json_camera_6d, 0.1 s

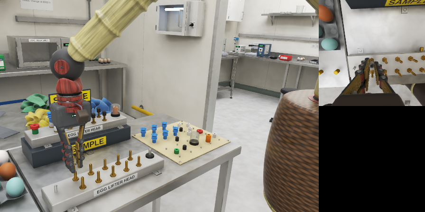R -240 160 700, -4 95 30, 76 -17 63, 13. Base. Camera 1319, 5 -95 -31
{"arm": {"position": [-0.240, 0.160, 0.700], "rotation": [-0.654, -0.253, 0.713, 0.755, -0.172, 0.632], "gripper": 0.013}, "base": [0.000, 0.000, 0.000]}

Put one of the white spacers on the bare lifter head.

{"arm": {"position": [-0.240, 0.171, 0.704], "rotation": [-0.654, -0.253, 0.713, 0.755, -0.170, 0.633], "gripper": 0.000}, "base": [0.000, 0.000, 0.000]}
